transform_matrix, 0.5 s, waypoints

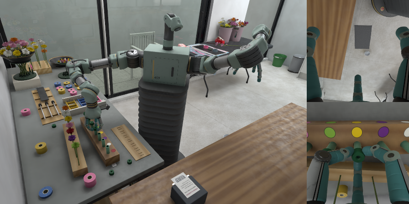R 403 -343 100, 2 2 -100, 96 26 3, 19, tips 0 -17 145, 15 9 145, -15 9 145. L 46 505 404, 0 0 -100, 0 -100 0, 142, tips 0 82 147, 71 -41 147, -71 -41 147. Base. Camera 1271 154 858, -85 -15 -51, -20 98 4
right matrix: -0.265 0.964 0.024 0.403 0.964 0.265 0.020 -0.343 0.013 0.029 -1.000 0.100; gripper: 0.019; thumb: 0.000 -0.017 0.145; index: 0.015 0.009 0.145; middle: -0.015 0.009 0.145
left matrix: 1.000 0.000 -0.001 0.046 0.000 -1.000 -0.003 0.505 -0.001 0.003 -1.000 0.404; gripper: 0.142; thumb: 0.000 0.082 0.147; index: 0.071 -0.041 0.147; middle: -0.071 -0.041 0.147
base: 0.000 0.000 0.000

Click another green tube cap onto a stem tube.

right matrix: -0.265 0.964 0.014 0.401 0.964 0.264 0.021 -0.345 0.017 0.019 -1.000 0.132; gripper: 0.038; thumb: 0.000 -0.030 0.146; index: 0.026 0.015 0.146; middle: -0.026 0.015 0.146
left matrix: 1.000 0.000 -0.001 0.048 0.000 -1.000 -0.001 0.502 -0.001 0.001 -1.000 0.406
